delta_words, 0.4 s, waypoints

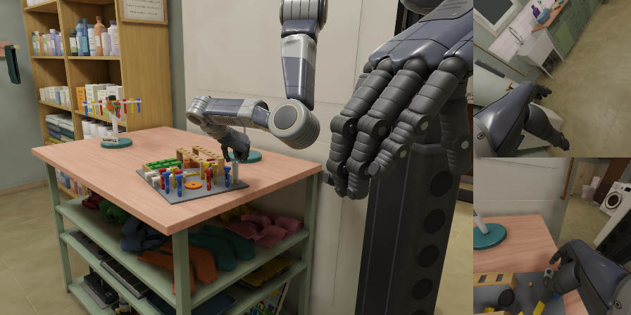R -3 321 1075, -7 88 47, 99 0 15, 17, tips 15 24 124, 16 69 126, 6 44 74, -10 41 66, -21 39 60. L 135 86 266, 0 100 0, 96 0 27, 96, tips 15 12 123, 21 -106 124, 4 -106 125, -13 -107 122, -28 -104 102. Base. Camera 1215, 0 28 96, 100 0 0

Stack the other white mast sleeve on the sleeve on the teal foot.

R right 1 down 15 open 1t500500500i500500500m500500500r500500499l500500500 L right 0 tipaway 0 B500500500
